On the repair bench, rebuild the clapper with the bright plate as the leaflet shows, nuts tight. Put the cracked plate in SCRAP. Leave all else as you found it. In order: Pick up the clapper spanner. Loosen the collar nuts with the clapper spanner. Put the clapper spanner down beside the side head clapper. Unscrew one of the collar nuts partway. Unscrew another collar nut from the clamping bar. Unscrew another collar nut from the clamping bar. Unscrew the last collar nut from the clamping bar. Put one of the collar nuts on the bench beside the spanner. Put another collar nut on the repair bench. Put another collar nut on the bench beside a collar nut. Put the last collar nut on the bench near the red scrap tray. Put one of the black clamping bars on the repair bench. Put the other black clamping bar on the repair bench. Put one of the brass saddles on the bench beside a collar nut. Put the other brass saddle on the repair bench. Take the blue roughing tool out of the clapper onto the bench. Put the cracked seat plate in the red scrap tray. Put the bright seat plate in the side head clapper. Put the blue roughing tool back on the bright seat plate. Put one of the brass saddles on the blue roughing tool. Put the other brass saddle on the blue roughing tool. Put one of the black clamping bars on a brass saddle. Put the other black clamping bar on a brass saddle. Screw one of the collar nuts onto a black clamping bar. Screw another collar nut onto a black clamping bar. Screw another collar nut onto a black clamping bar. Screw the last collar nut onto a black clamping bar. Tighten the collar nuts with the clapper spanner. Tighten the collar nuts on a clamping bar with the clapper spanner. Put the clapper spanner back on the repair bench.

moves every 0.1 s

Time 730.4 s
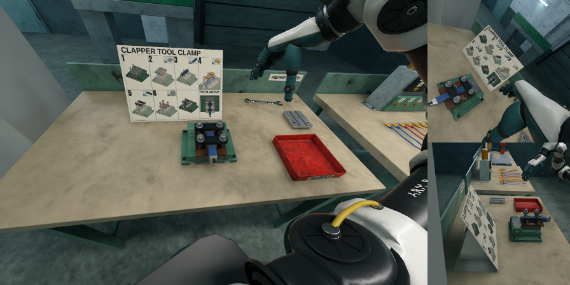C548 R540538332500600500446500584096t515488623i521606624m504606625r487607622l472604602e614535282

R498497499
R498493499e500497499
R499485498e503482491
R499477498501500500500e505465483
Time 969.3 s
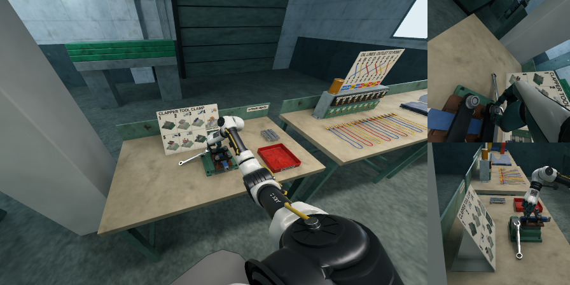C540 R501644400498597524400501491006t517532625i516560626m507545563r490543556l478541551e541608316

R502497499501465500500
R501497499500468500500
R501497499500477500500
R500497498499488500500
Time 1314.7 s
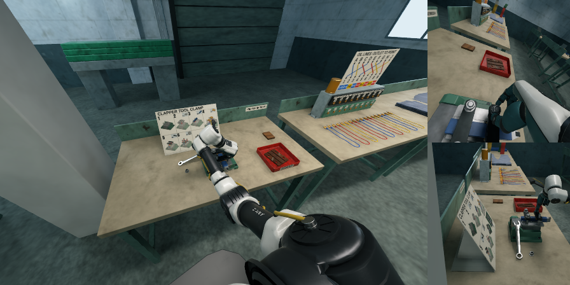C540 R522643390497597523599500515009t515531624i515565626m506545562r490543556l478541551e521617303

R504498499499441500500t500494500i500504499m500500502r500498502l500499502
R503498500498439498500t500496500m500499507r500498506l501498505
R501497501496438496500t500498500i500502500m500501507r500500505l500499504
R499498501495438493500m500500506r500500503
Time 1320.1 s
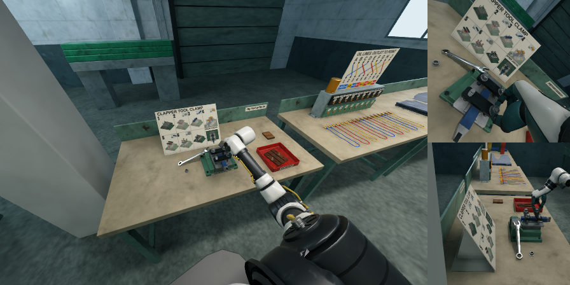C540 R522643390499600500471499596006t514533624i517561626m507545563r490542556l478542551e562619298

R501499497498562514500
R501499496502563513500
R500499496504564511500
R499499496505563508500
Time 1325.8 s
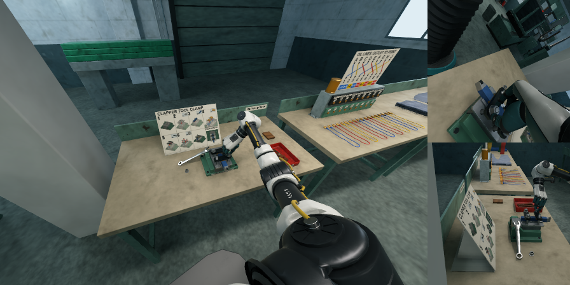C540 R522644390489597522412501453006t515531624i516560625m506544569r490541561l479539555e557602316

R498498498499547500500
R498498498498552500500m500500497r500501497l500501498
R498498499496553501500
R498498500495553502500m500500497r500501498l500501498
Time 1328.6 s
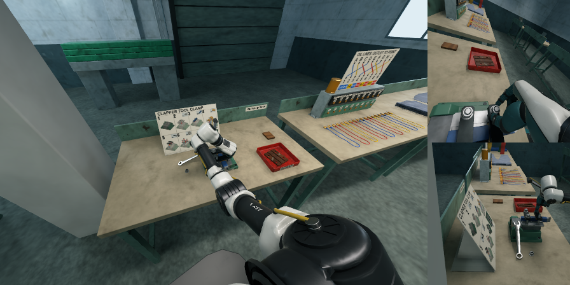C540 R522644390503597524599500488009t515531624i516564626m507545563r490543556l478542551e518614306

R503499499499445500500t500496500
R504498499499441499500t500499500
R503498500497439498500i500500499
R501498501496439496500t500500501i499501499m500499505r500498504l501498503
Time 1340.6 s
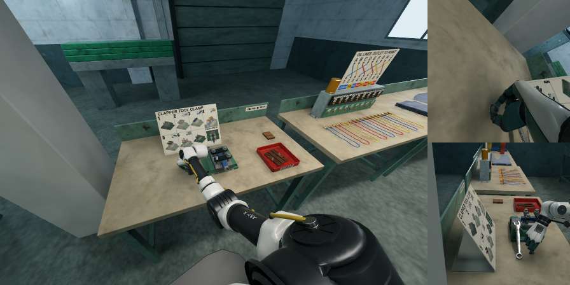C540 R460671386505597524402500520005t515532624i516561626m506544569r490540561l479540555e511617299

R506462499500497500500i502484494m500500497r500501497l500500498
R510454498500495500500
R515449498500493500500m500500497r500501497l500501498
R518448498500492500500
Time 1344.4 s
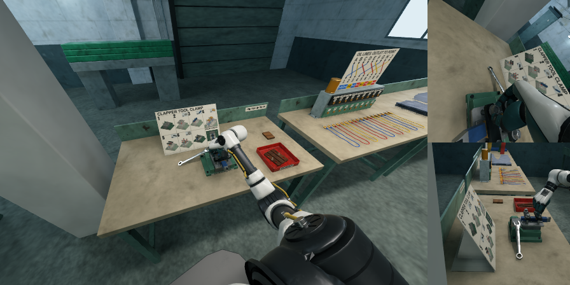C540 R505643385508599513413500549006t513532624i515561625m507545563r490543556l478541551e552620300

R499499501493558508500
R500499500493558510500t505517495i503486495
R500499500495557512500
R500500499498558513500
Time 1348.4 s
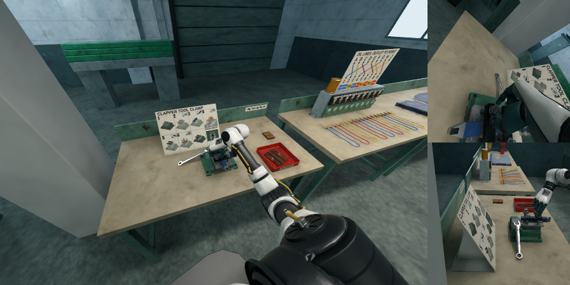C540 R505643385504598522401500514015t515526625i515568626m506544575r490540566l478539560e556617303

hold
hold
hold
R500499499
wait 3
Rt500505500i500494500
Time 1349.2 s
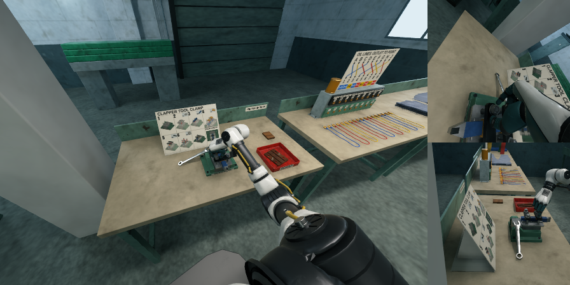C540 R505643385504598521401500515015t515526625i515568626m506544575r490540566l478539560e556617303

hold
Rt500505500i500493500
Rt500505500i501493500
Rt500505500i500498499
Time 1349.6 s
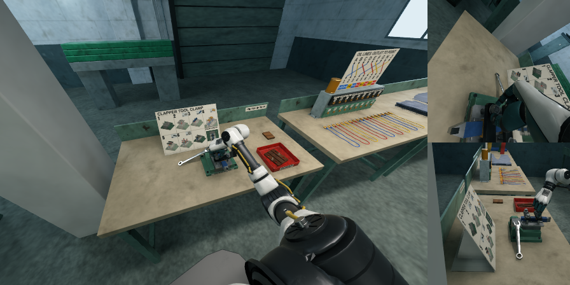C540 R505643385504598522401500515007t515531625i515562627m506544575r490540566l478539560e556617303

Rt500503499i501494498
Rt501509497i502488496m500500497r500500498l501501498
R500498499t501514495i502482494r500500497
R500498499498511500500t502515495i503481494m500500497r500500497l501501497
R500498500495533501500i503482494m500500497r500500497
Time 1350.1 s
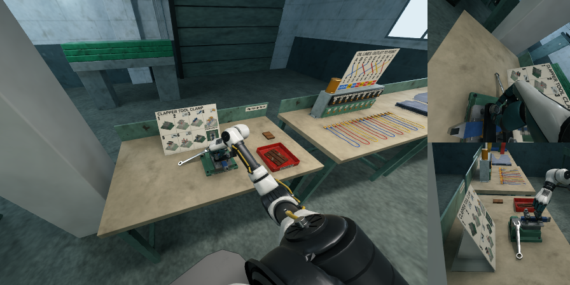C540 R505643385504598520402500519005t515532624i515561626m506544572r490540563l479540557e556617303

R499498500493551503500t501515495m500500497r500500497l501500498
R500498500492559506500m500500497r500500497l500500498
R500498500492560508500m500500497r500500497l500500498
R501498500493559511500
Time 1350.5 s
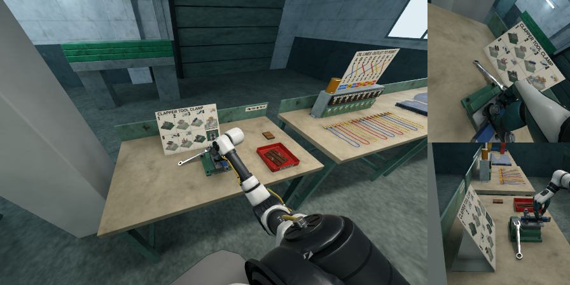C540 R506643385506600505439500579005t515532624i516561626m506544568r490540560l479540554e548624297

R502498500495559512500m500500497r500501497l500501498
R502498499498559513500
R502498497501560512500t503515495m500500497l500501498
R501499497503559511500
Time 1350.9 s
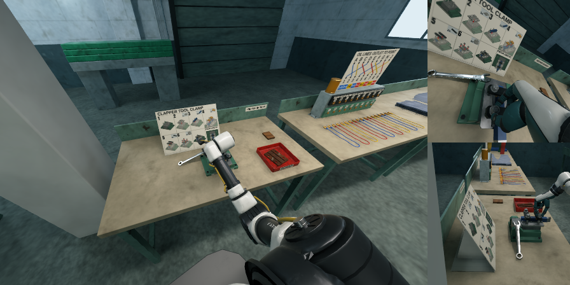C540 R506643385490599502514500599006t514532624i516560626m507544565r490541557l478541552e536627292

R500499496504560509500t503516495i503484494m500501498r500501499l500501499
R499499496505560507500
R498499497505559504500
R496498497503559501500r499502499
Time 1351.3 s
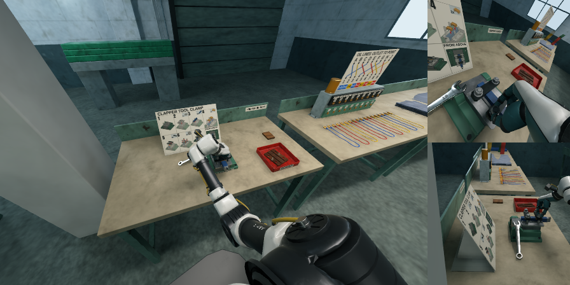C540 R506644385487597518581500558006t514531624i517560626m507545563r490542556l478542551e520626291

R496498498502559501500
R496498499503556502500
R497498499504544502500
R499498499502524501500t506516495i501484494
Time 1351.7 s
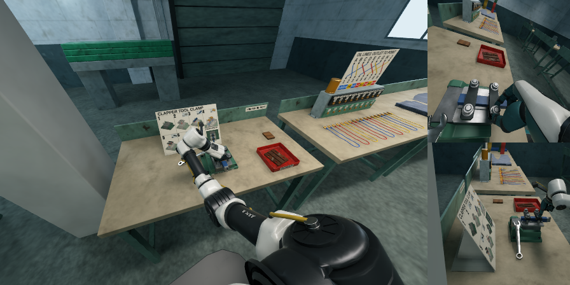C540 R506644385502596527599501489006t512532624i517560626m507545563r489543556l478542551e508614301

hold
hold
hold
R500498500498497499500t503508498i501492498
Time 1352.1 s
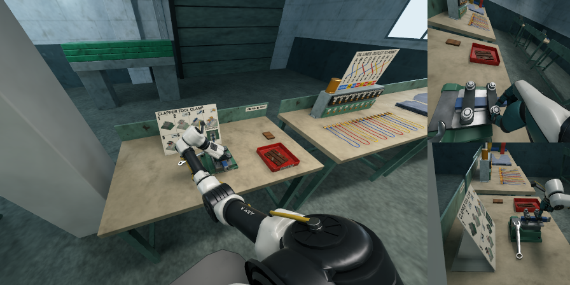C540 R506644385503596527598502482006t514532624i515560626m507545563r489543556l478542551e507613303

R500498500496491498500t499500500i501500500
R500498500497473499500t500498500i500502500
R502498500498456500500t500496500i500504500
R503499499499445500500t500494500i499506499m500500502r500499502l500499501
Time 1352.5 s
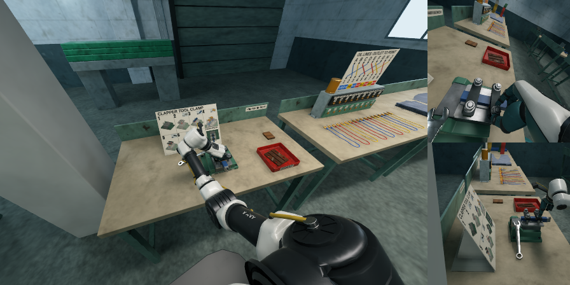C540 R506644385497597523599500514010t514529624i516563626m507545563r489543556l478542551e511618298

R503498499499442499500t500495500i499506499m500498506r501496503l501497503
R501498500497442498500t501497500i500503500m500499504r500499505l500499503
R500498501496443496500t501500500m500498505r500499503l501499505
R499498502495443493500t501501500i500499500m500498504r500501505l501499504
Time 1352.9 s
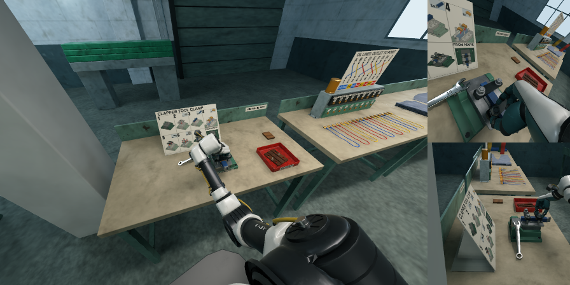C540 R506643385485598511560500580016t514525624i515569626m507544568r490541560l478540555e526627291

R498499501496442491500l501499504
R497498500498443489500m500500502r500501503l500500502
R497498499500443488500m500501502r500500502l500500502
R497498498502443487500
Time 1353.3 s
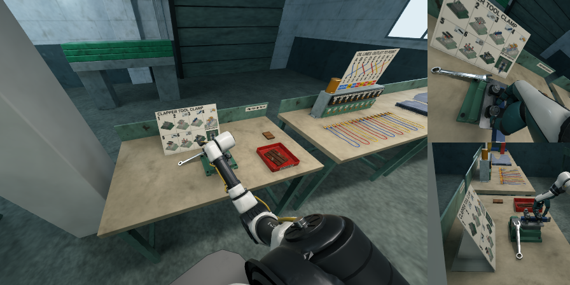C540 R506643385496600500487499599014t515526624i515568625m507542572r490541564l478539559e540627293

R498499498504442487500
R498499497506442489500m499501502r500499501
R499499497507442492500
R500499497508443495500
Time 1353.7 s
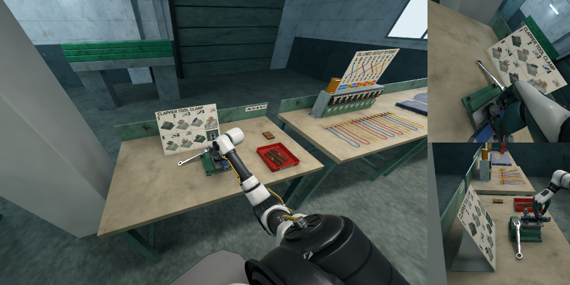C540 R505643385509599511421501561015t515526624i515568625m506543574r490540566l478539560e551622298

R501499497507446497500
R501498498505464499500
R500498499501485500500
hold
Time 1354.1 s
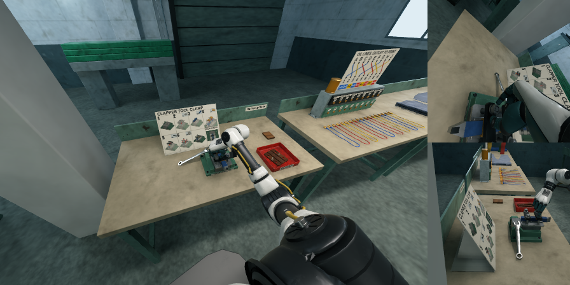C540 R505643385504597522401500514015t515526624i515568625m506543574r490540566l478539560e556617303

R499499498499500500500
hold
Rt500505500i500495500
hold
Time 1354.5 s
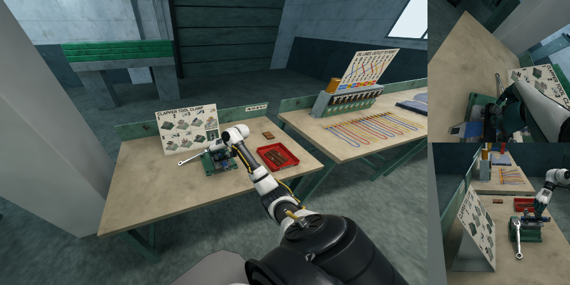C540 R505643385504598521401500514014t515527624i515567625m506543574r490540566l478539560e556617303

Rt500505500i500495500
R500498499t500504500i500495500
Rt500504500i500499500
Rt500500499i500498500
Rt500505498i501492498m500500499r500500499l500500499
Rt501511497i502486496m500500497r500500497l501500497
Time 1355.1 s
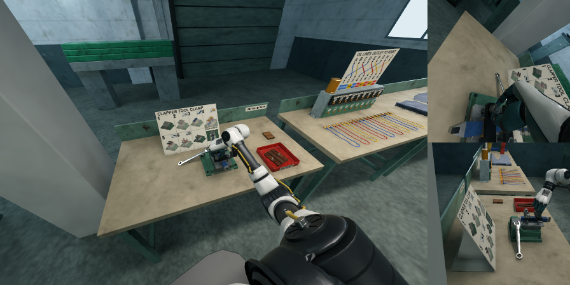C540 R505643385504598521401500514007t515532624i515563626m506543574r490540566l478539560e556617303

Rt502515496i503483494
Rm500500497r500500497l501501497
R500498499499512500500t501515495i502484494m500500497r500500497l501501497
R499499500496533501500m500500497
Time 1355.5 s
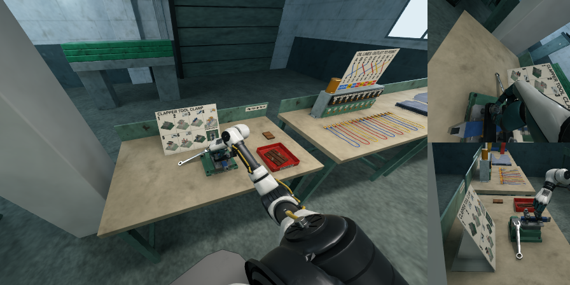C540 R505643385504598520402501519005t515533624i516562626m506544570r490540562l479540556e556617303

R499499500493551503500m500500497r500500497l500500498
R499498501492558506500m500500497l500500498
R500498501492560509500m500500497r500501497l500500498
R501498501493559511500
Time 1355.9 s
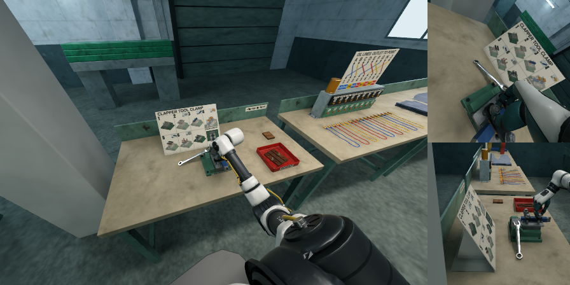C540 R505644385507599507432500573005t515533624i515562625m506544567r490540559l479540553e548624297

R502499500495559512500t503515496m500500497l500501498
R502499499498559513500r499501499
R502499498501560512500
R501499497503559511500t502516495m500501498r500501499l500501499
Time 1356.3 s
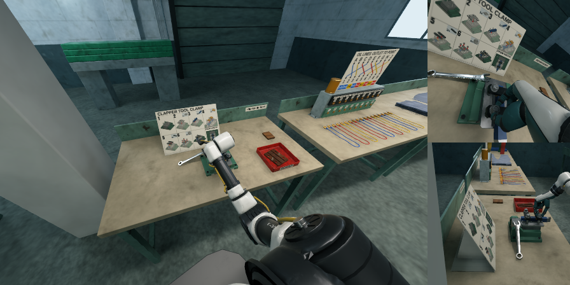C540 R506644385489599502515500599005t515532624i515561625m506544564r490542557l478541551e536627292

R500499497504559509500
R499499497505559507500
R498499497505560504500
R497499498503560501500
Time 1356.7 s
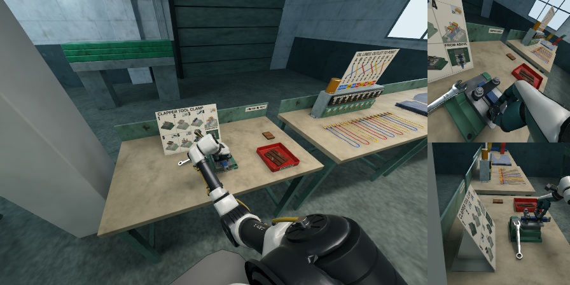C540 R506644385486597518581500559006t515532624i515561625m506545562r490542556l478542551e520626291

R497499499502559501500
R497499499503557501500
R498498499503545501500
R499498499502524501500
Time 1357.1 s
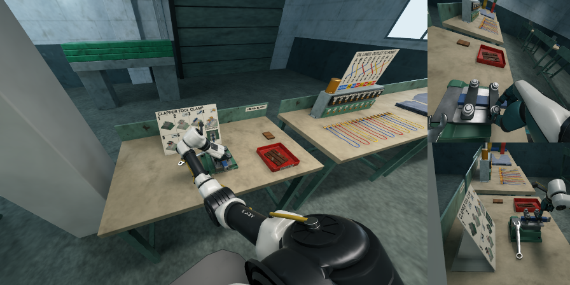C540 R506644385501596527600501494005t513533624i515561625m506545562r490542556l478542551e508614302

hold
hold
hold
R500498500498497499500t502508498i501492498
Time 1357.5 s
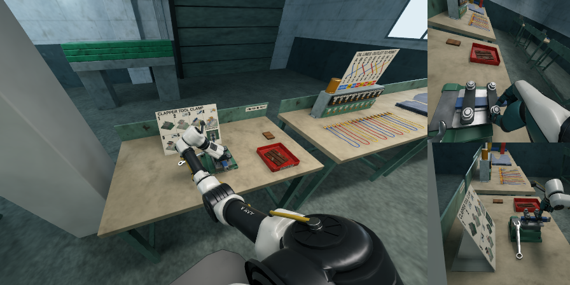C540 R506644385503596527598502482006t513532624i515561625m506545562r490542556l478542551e507613303

R500498500496491498500t499500500i500500501
R501499500497473498500t500498500i500502500
R503499499498455499500t500496500i500504500
R504499498499445500500t501494500i500505499m500500502r500499502l500499501
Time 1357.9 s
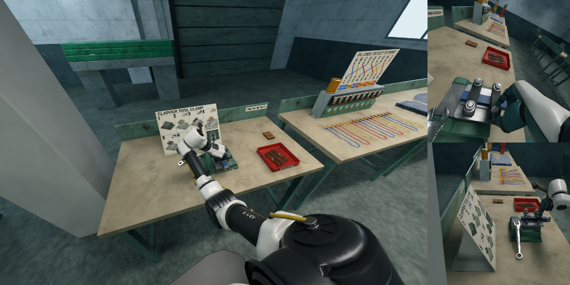C540 R506644385497597523599500514010t513530624i515564626m506545562r490542556l478542551e511618297

R503498499498443500500t502494500m500499507l501498505
R501498500497442498500i500502500m500499505r500499506l500499504
R500498501496442496500t501499500m500499507r500499504l501498504
R499498502496442493500t501501500m500500505l500499504
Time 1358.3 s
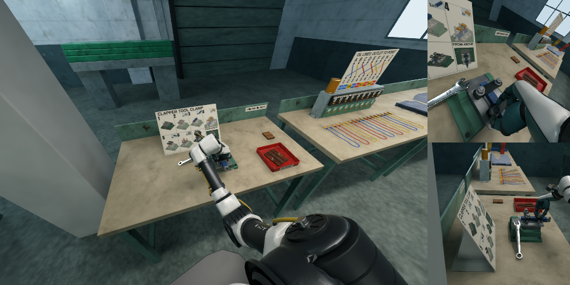C540 R506644385485598512561500579017t515524624i515568625m506544569r490541561l478540555e526627291

R498498501496442491500t500501500m500500505r500500502l500499504
R497498500497442488500t500501500
R497498500499443487500m500500502r500500502
R497499499502442487500r500500502
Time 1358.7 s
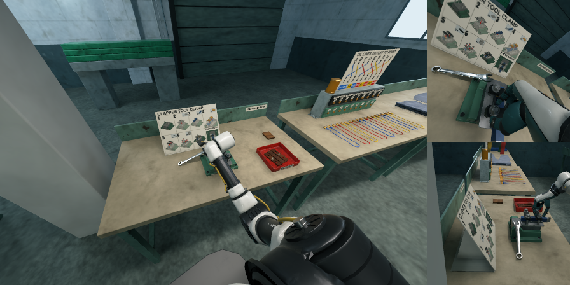C540 R506644385497600500486500599015t515525624i515568625m506543573r490540564l478539559e540626293

R497499498504443489500
R498499497506443490500r500500502
R499499497508443492500
R500499496508442494500
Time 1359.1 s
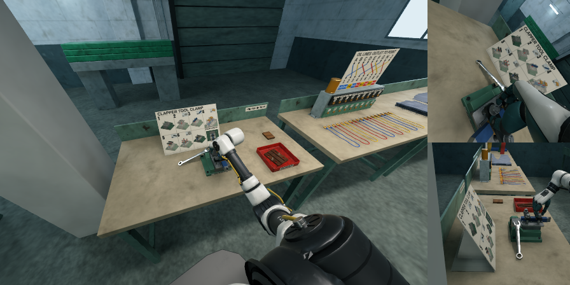C540 R506644385509599511421500561015t515526624i515568625m506543574r490540566l478539559e551622298

R500499497507446497500
R500498498504464499500
hold
hold
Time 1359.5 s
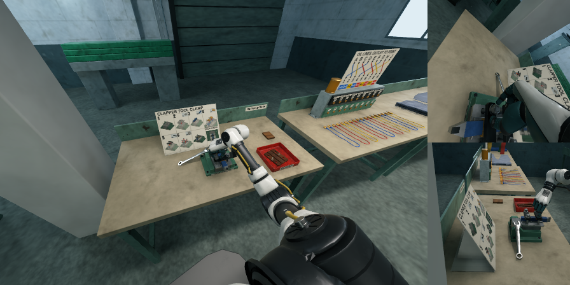C540 R505644385504597522401501514015t515526624i515568625m506543574r490540566l478539559e556617303

hold
hold
R500498499t500505500i500495500
hold
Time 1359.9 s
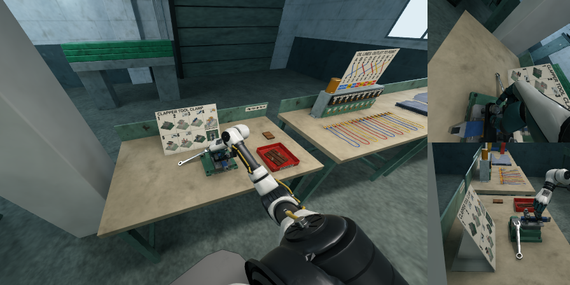C540 R505644385504598521401501514012t515528624i515566626m506543574r490540566l478539559e556617303

Rt500505500i500495500
Rt500504500i500494500
Rt500504500i500499500
Rt500500499i500497500
Rt500506498i501492497m500500499r500500499
Rt501511496i502486495m500500497r500500497l501501498
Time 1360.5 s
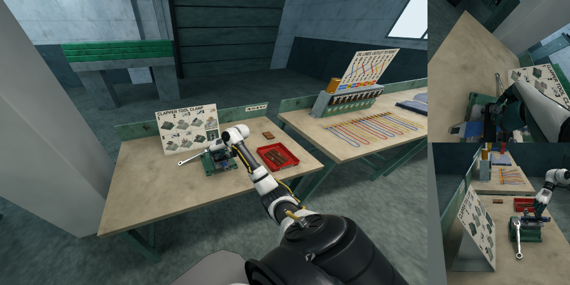C540 R505644385504598521401500514007t515532624i515563626m506543574r490540566l478539559e556617303

R500499499500503500500t502516496i503482494l501501497
R500498499497522501500i503484495m500500497r500500497
R499498500494543502500t502515496m500500497r500500497l501500498
R499498500492556505500i502483494m500500497l500500498
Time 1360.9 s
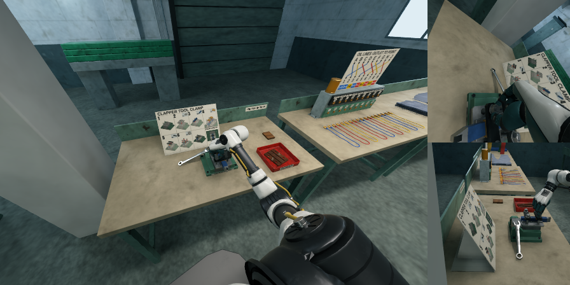C540 R505644385507598516408500540005t515533624i516562626m506544570r491540562l479540556e554620300

R500499501492559507500m500500497r499500497l500500498
R501499501493559509500
R501499500494560511500m500500497r500501497l500501498
R502499499496560513500
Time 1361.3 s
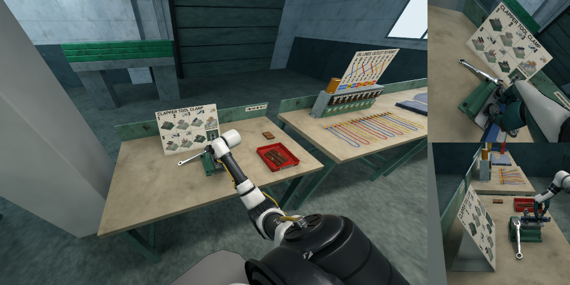C540 R506644385503600502456500590005t515533624i515562626m507544567r490540559l479540554e544625295

R502499499499560513500m500500497r500501498l500501498
R501499498502560512500
R500499497504559510500
R499499497505560508500i502485495m500501498r500501499l500501499
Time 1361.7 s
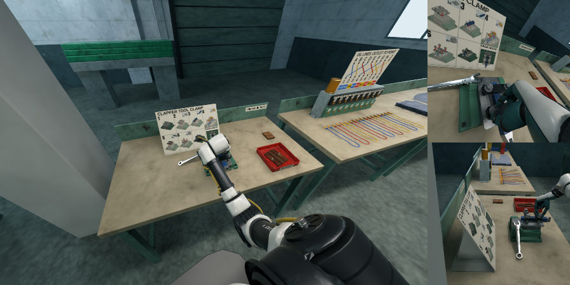C540 R506644385485599507543500590005t515532625i515561625m507544564r490541557l478541552e530628291

R499499497505559505500
R498499497504560502500
R497499498503559501500r499501499
R496499499503558501500
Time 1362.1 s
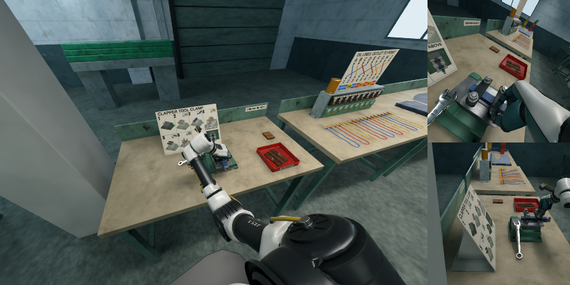C540 R506644385490597521591500541006t514532625i515561625m507545562r490542556l478542551e514622295

R497499499503553502500
R498498499502535501500
R499498499501515500500
Rt505516495
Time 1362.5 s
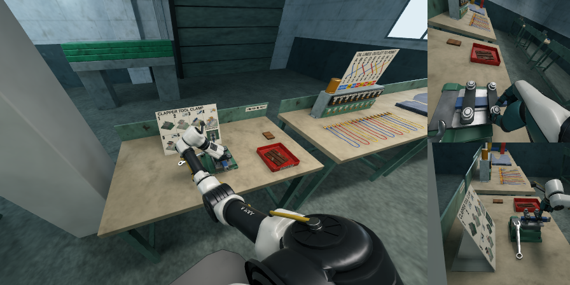C540 R506644385504596527598501482006t513532624i515561625m507545562r489543556l478542551e507613303

hold
hold
R500498500498497500500t502508498i501493498
R500498501496491499500t499500500i500499500
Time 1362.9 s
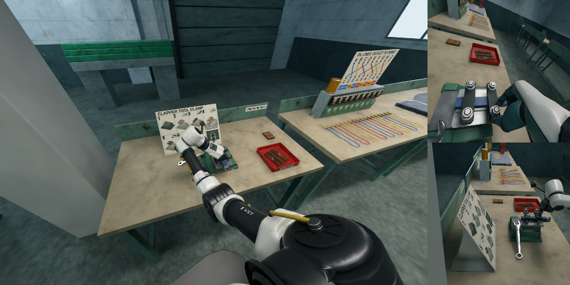C540 R506644385504596526599501483006t514532624i515561626m507545562r489543556l478542551e507612303

R501499501497473499500t500498500i500502500
R502499500498455499500t500496500i500504500
R503499498499445500500t501494500i500506500m500500502r500499502l500499501
R503498498499443499500t501494500i500505500m500497504r501497503l501498505
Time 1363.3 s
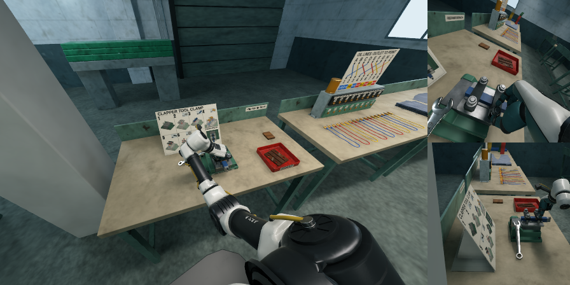C540 R506644385492597522594500533013t513528625i515566626m507545563r490542556l478542551e514622295

R502498500497442498500t501497500m500499507r500498506l500499503
R500498501496442496500t501500500m500500506r500499504l501499505
R499498502495442493500m500500506r500500503l501499504
R498499501496443491500i500499500m499500505r500500502
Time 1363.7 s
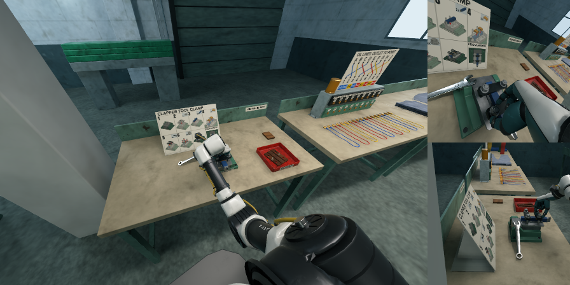C540 R506644385486599507543500590016t515525625i515569626m507543571r490540562l479540557e530628291

R497498501498443489500m500500502r500500502l500499502
R497498500499442487500m500501502r500500502
R497498498502443487500r500500502l500500501
R497498497504442488500r500500502
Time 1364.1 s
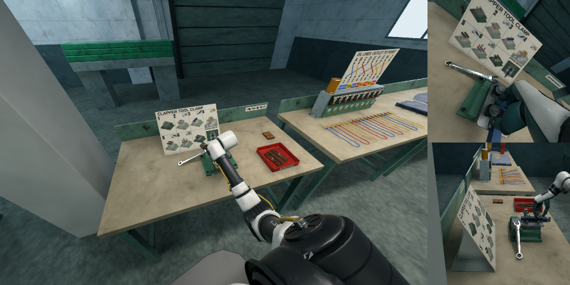C540 R506644385501600501468500595015t515525625i515568626m507544574r490540565l478539559e542626295

R498499497506442490500
R499499497508442492500
R501499497508442494500
R501499497507446497500
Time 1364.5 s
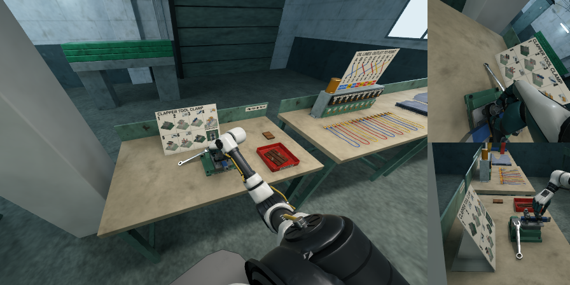C540 R505644385508598516410501544015t515525625i515568626m507544574r490540566l478539559e553621300

R501498498504464499500
hold
R500498499500497500500
hold
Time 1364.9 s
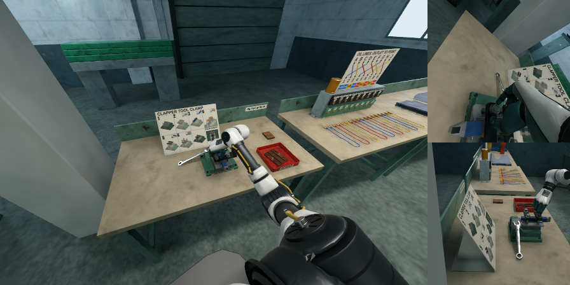C540 R505644385504598522401501514015t515525625i515568626m507544574r490540566l478539559e556617303

hold
hold
Rt500506500i500494500
hold
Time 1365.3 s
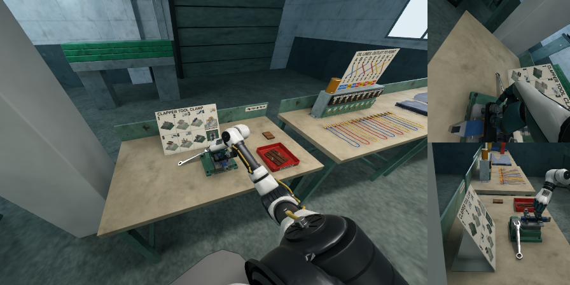C540 R506644385504598522401501514011t515528625i515565626m507544574r490540566l478539559e556617303

Rt500506500i500494500
Rt500505500i500499500
Rt500505500i500499499
Rt501503499i501493498
Rt501508497i502486496m500500498r500501498l501500498
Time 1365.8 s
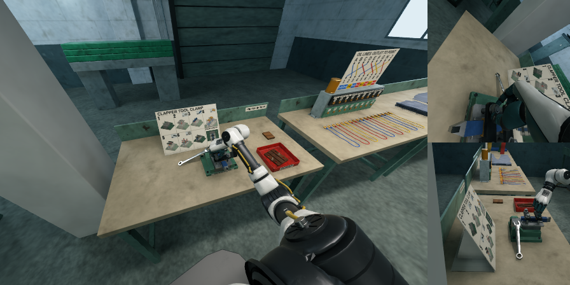C540 R506644385504598522401501514006t515533625i515564626m507544574r490540566l478539559e556617303

Rt502513495i503481494m500500497r500500497
R499499499498512501500t502515495i503481494m500500497r500500497l501500497
R499499499495534501500m500500497r500500497
R499498500493551503500m500500497r500500497l501500497
